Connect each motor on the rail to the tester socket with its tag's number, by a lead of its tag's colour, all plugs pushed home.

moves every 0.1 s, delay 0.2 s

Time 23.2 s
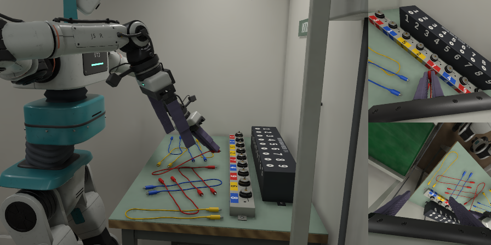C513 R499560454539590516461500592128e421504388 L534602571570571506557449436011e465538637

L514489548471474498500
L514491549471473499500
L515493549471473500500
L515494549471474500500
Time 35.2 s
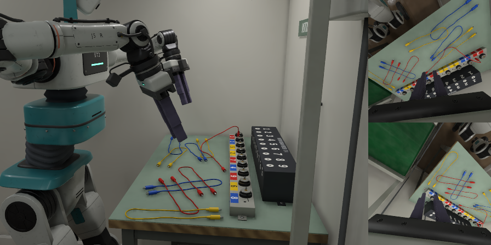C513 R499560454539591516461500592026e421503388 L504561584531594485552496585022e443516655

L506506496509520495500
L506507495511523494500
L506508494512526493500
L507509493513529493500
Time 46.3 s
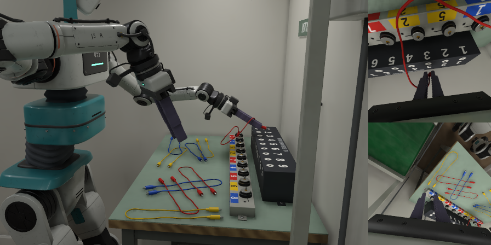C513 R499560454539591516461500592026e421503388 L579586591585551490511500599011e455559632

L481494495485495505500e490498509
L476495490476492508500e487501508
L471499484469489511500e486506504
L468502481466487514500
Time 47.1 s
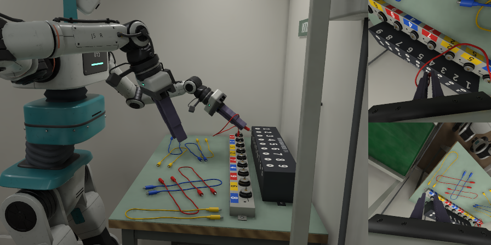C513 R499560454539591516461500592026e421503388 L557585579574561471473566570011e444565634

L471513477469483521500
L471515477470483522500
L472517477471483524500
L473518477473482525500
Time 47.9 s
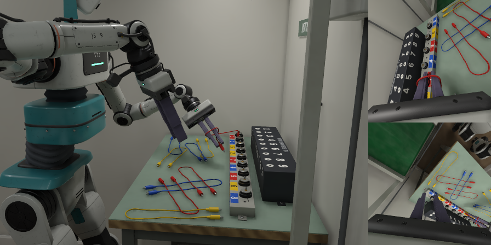C513 R500560454539591516461500592026e421503388 L534600562550568446414545476011e433581619

L482523478485486522500
R498500497 L485520477489488518500
L487515477492491513500
L488510479495493508500
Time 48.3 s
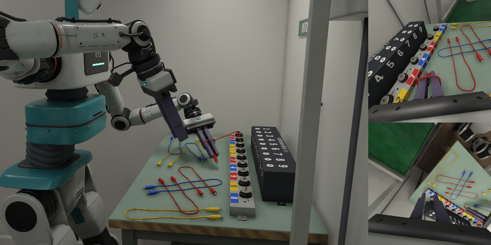C513 R500560455539591516461500592026e421503388 L530610560539568438412509453010e432584613

L487508482
R499500498 L486507485
L485508488
L484510490
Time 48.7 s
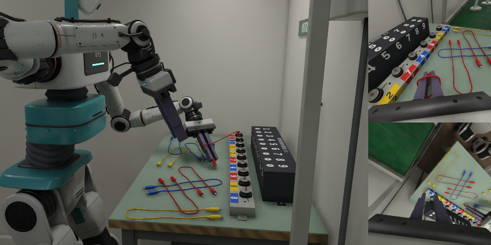C513 R500560454539591516461500592026e421503388 L529612561537568437414501450010e431585612

L484511491
L485511492
L487511490501498501500
L489509488
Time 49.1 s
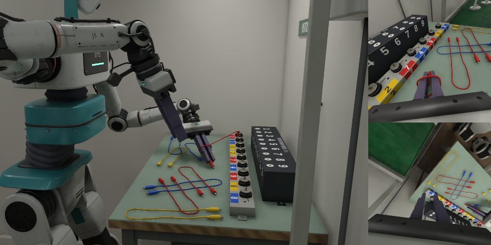C513 R500560454539591516461500592026e421503388 L526615564538567437414501449010e428585614

L490508487
hold
R499500499
hold
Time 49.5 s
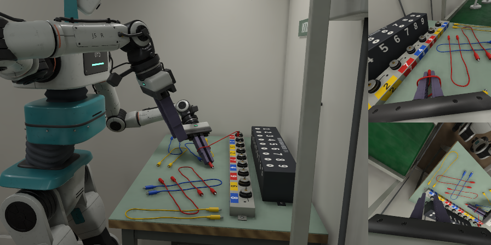C513 R500560454539591516461500592026e421503388 L526616564538568437414501449010e427585614

hold
hold
L492502488502501499500
L494499490504503495500
L495497491509509488500
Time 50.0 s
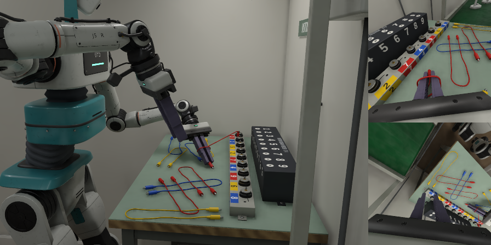C513 R500560454539591516461500592026e421503388 L526616564538568437414501449010e427585614

L495497492515515482500
L496497493519520477500
L497496494521524474500
L498496496522526474500
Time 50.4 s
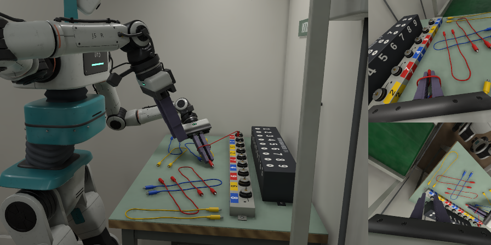C513 R500560454539591516461500592026e421503388 L526614565541570442409527468010e426583619

L499495498524526474500
L500495500525527474500
L501494502525527476500
L502494503526528477500
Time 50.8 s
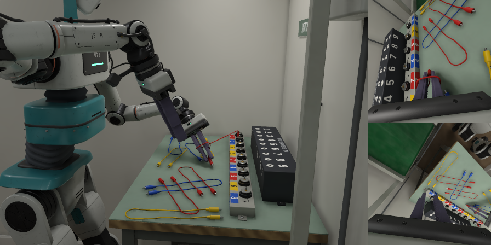C513 R499560454539591516461500592026e421503388 L526612565547572449424562518011e426578626

L503494503526528477500
L502494503526528479500
L502494503527528480500
L502493503527528481500
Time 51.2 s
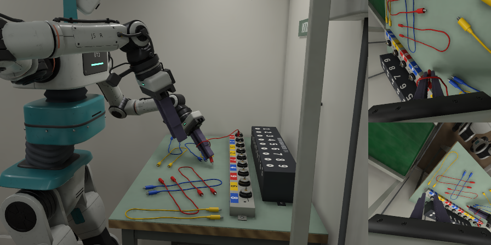C513 R499560454539591516461500592026e421503388 L527610566552574457466564569011e428571634

L502494503527527483500
L502494502528527484500
L501493502528528484500
L501493501529528485500
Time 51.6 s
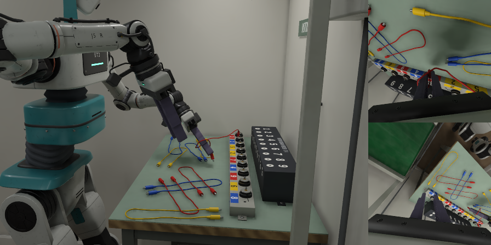C513 R499560454539591516461500592026e421503388 L528607567557575466516531594011e434564640

L501494500529528486500
L500497498530528487500
L498500496530528488500
L498503496530528489500
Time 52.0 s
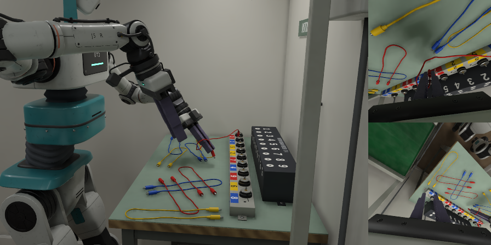C513 R499560454539591516461500592026e421503388 L528604567560575473553488584011e438559642

L498505497531528491500
L498506497531528492500
L499506497532528492500
L499506497532528493500
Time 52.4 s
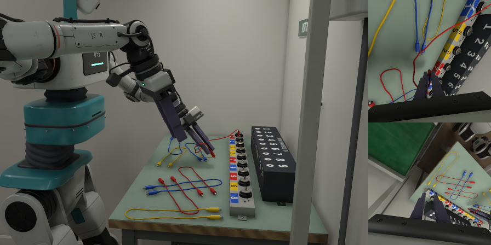C513 R499560454539591516461500592026e421503388 L527605566563576482575447539011e444557641

L499506497532528494500
L499506498532527495500
L499506499533527496500
L499506499533527497500
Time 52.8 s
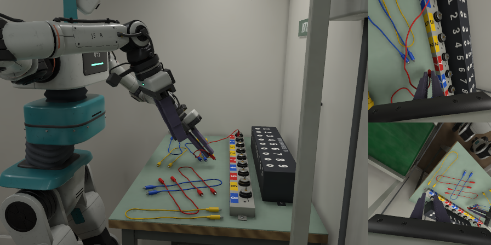C513 R499560454539591516461500592026e421503388 L527608564566575492572435475011e450556638

L499506498533527498500
L499506498531525500500
L500506499528522500500
L500505499523518501500
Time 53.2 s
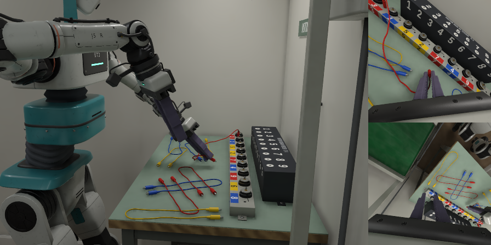C513 R499560454539591516461500592026e421503388 L526611564568573504543464417011e459555632

L499503500518514501500
L499502500513510501500
L500502500508506500500
hold
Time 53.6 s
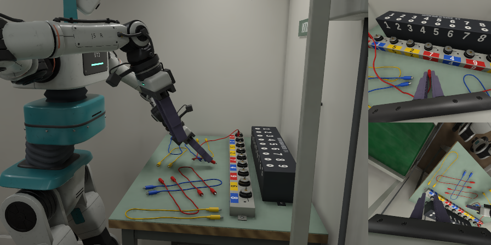C513 R499560454539591516461500592026e421503388 L526613564569572510520495402011e463554629

hold
hold
L499503500
L497507500
L495510499
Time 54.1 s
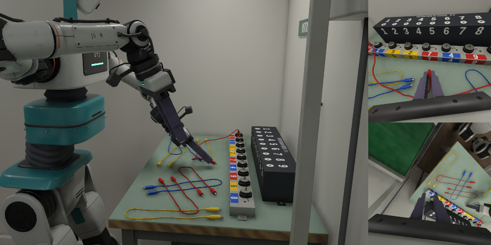C513 R499560454539591516461500592026e421503388 L526613563570571511516499401011e463554629

L494511498
L494509499
L495507499500501501500
L497504500
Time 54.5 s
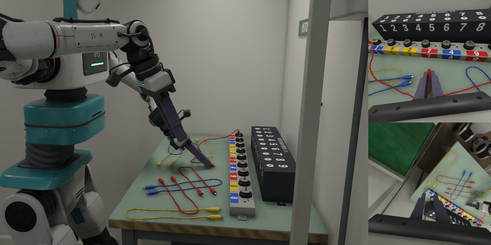C513 R499560454539590516461500592026e421503388 L524617563570571511516499401011e462556628

hold
hold
hold
L500500500500500500500
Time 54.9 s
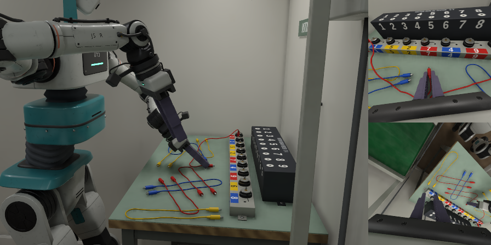C513 R499560454539590516461500592026e421503388 L523618563570571511516500401011e462556628

hold
hold
R500500500
L501500500500500500510
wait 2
L500500500
hold
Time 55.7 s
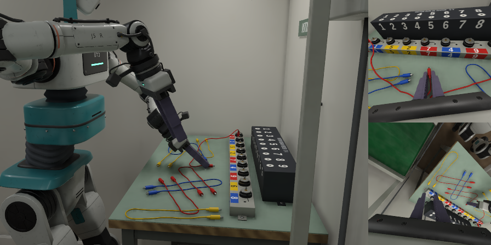C513 R499560454539590516461500592026e421503388 L523618563570571511515500401021e462556628

hold
hold
hold
L499501498500504501506
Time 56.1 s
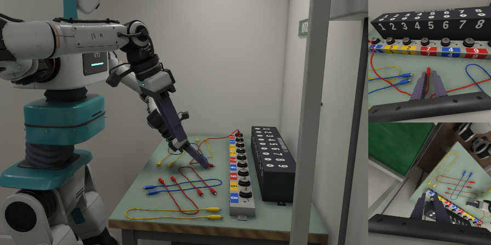C513 R499560454539591516461500592026e421503388 L523618563570571511516500401021e462556628

L499503495500508501500
L500504494500509501500
L501505495500508501500
L501506495
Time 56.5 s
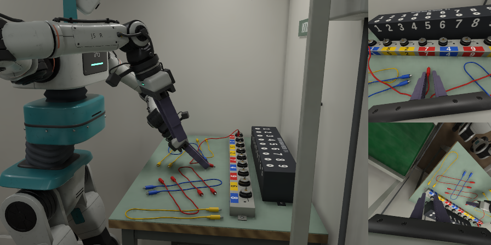C513 R499560454539590516461500592026e421503388 L523618562570571505507500400020e461554631

hold
L500506495499501501500
hold
hold
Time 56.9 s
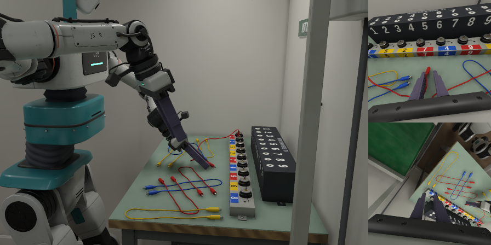C513 R499560454539590516461500592026e421503388 L524618562571571503504501400025e461554632

hold
L501504497499503501500
L500503500499505501500
L499499507499508501500
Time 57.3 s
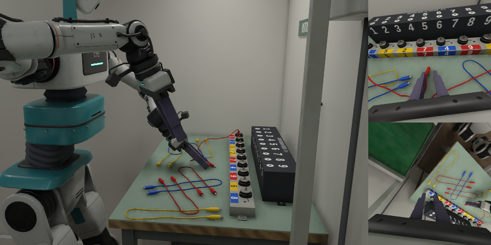C513 R499560454539590516461500592026e421503388 L524618562571571502502500400026e460553632

L497494513500511501500
L492488514500513500500
L488486511499513500500
L487488507499512500500
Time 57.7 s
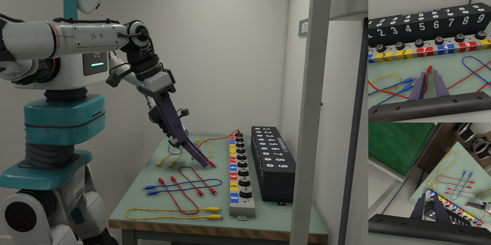C513 R499560454539591516461500592026e421503388 L522615566569571490487500401027e455545642

L489491503500510500500
L493495499500506500500
L496498497500504500500
hold
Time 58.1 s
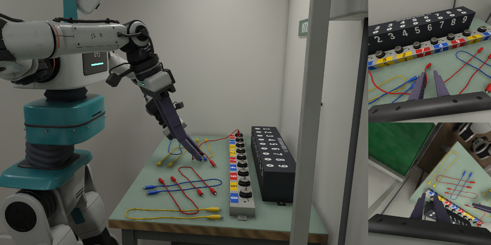C513 R499560454539590516461500592026e421503388 L517611568567571481473499404027e449539648

hold
hold
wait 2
L499498502500502500500
L497495505500504500500
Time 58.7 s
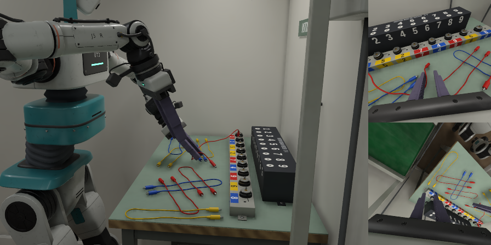C513 R499560454539591516461500592026e421503388 L517611567567571479470499404027e448538649

L495490508500507500500
L493486507500510500500
L493484505500510500500
L494484502500509500500
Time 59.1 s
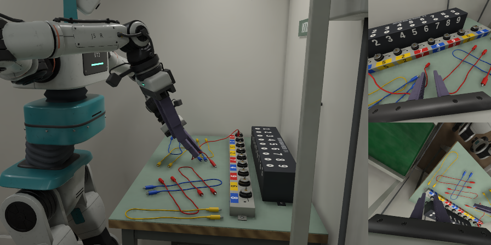C513 R499560454539591516461500592026e421503388 L515608570565571473463499407027e443531653

L497489500500506500500
L499494500500504500500
L500497500
hold
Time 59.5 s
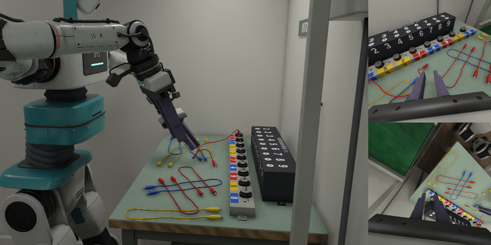C513 R499560454539590516461500592026e421503388 L513602571562571467453499412027e439526655

hold
hold
hold
hold
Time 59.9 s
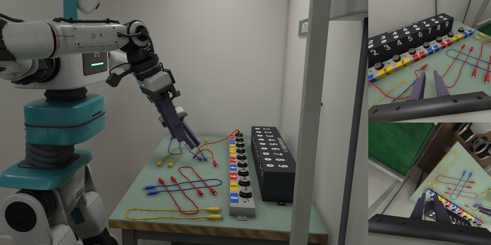C513 R499560454539591516461500592026e421503388 L513601571561571466451500413027e439526656

hold
hold
hold
L500499500497497502500
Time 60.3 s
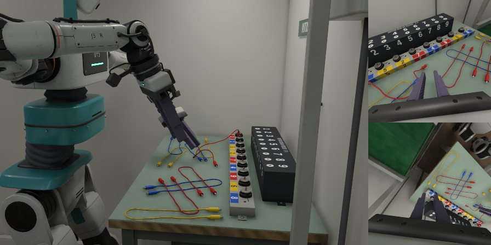C513 R499560454539591516461500592026e421503388 L513602571561571466451500413027e439526656

L500498500493493505500
L500496501487486509500
L501495500482480513500
L502495499478475517500
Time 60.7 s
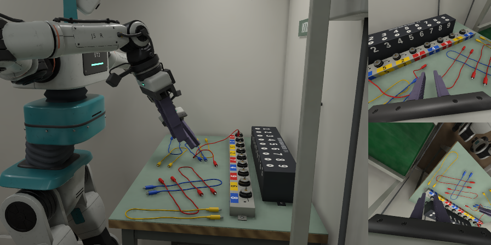C513 R499560454539591516461500592026e421503388 L513601571560572465459490409027e438525656

L504493499475471519500
L504493499475470520500
L504495499475470521500
L506496498476469521500
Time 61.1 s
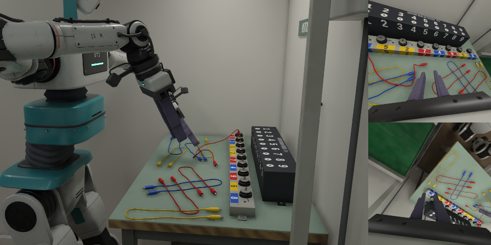C513 R499560454539591516461500592026e421503388 L514598570555574462504452412027e438524656

L507496498477469521500
L507497498477469522500
L507499499478468522500
L507499499479468522500
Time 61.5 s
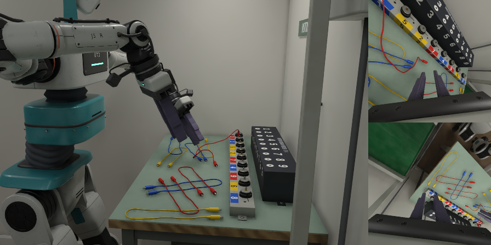C513 R499560454539591516461500592026e421503388 L517596570549577459557436449027e440525655

L507499498480468523500
L508500498480468523500e509502496
L508501498481467523500e510500496
L508501498482467523500e508505496
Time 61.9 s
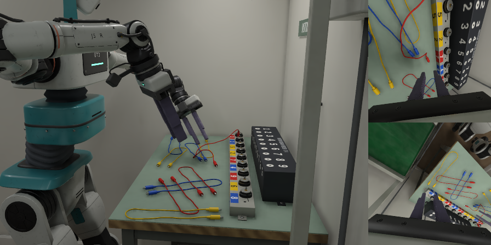C513 R499560454539591516461500592026e421503388 L519596569544579457587451498027e442527654

L507502499482467524500e507506496
L506503499483467524500
L507502499484467524500
L507502499484466525500
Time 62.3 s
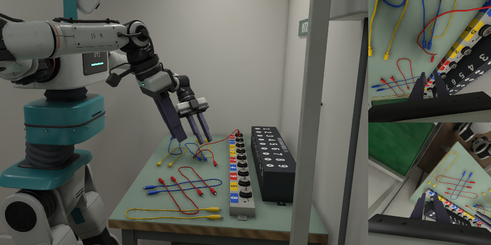C513 R499560454539591516461500592026e421503388 L523596568538580454585490552027e446528652

L507503499485466525500
L507504499486466525500
L507504499487466525500
L506505500487466526500
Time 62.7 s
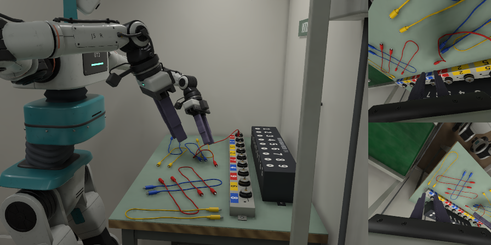C513 R499560454539591516461500592026e421503388 L526598568531582452543533584027e450531650

L506505500488466526500e509502494
L505505500489466526500e509501494
L505505501490466526500
L504507501490466526500
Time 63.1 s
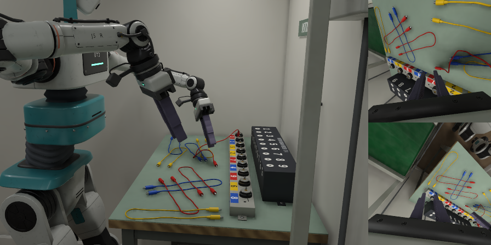C513 R499560454539590516461500592026e421503388 L529600568523583449472555578027e455533647

L504506502491465526500
L503507502492466527500
L503506502493467526500
L502506502494470523500
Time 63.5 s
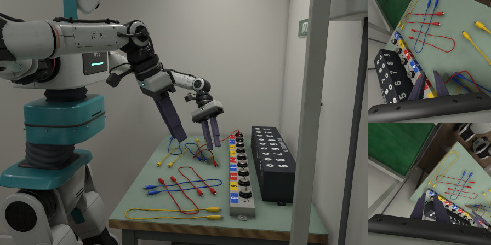C513 R499560454539591516461500592026e421503388 L531603568516583447418541540027e458535644

L501505502496474520500
L500505502497480516500
L500503501497485512500e503498499
L500502501499489509500
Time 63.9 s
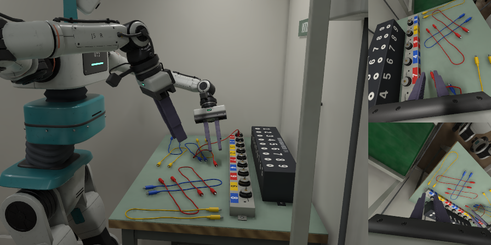C513 R499560454539591516461500592026e421503388 L531605569511583446401511498027e460536642

L500500501500493505500
hold
L500501501
hold
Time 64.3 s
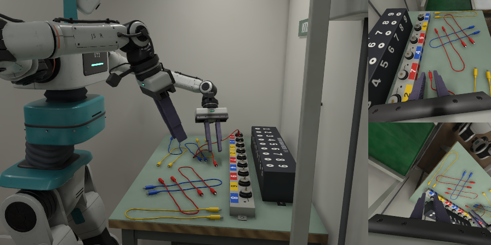C513 R499560454539591516461500592026e421504388 L531606570509584446401500483027e461535642

hold
hold
L500504498
L501509496499499500500
L501517496
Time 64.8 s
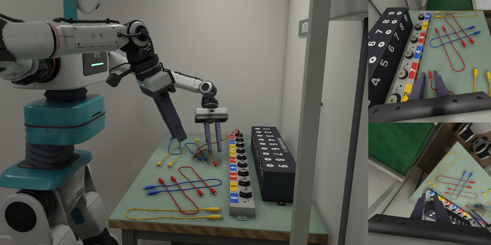C513 R499560454539590516461500592026e421504388 L531606570509584446401500484027e461536642

L501522496500499500500
L501521496500499500500
L501517498500499500500
L500511499
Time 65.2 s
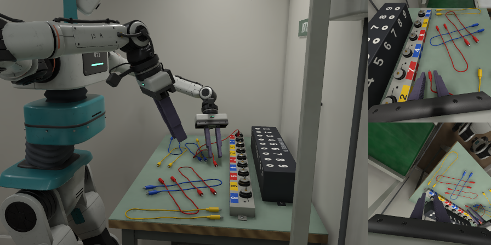C513 R499560454539591516461500592026e421504388 L532614568510583445402500482027e462540639

L500507500
hold
L500501500
hold
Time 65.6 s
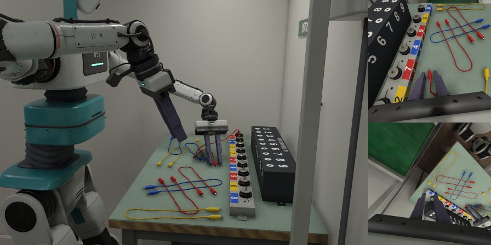C513 R499560454539591516461500592026e421504388 L532618567510583445402500482027e462541639

hold
L500501500500499500473
hold
hold
hold
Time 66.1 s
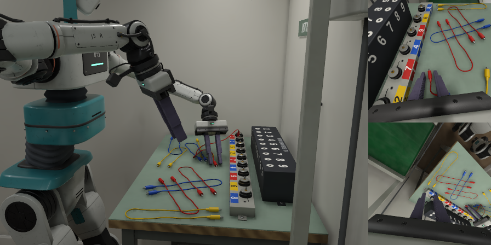C513 R499560454539590516461500592026e421504388 L532618567511583445402500481020e461541639

hold
hold
L499498500501501500500
L500493500501503498500
L504484502503507492500
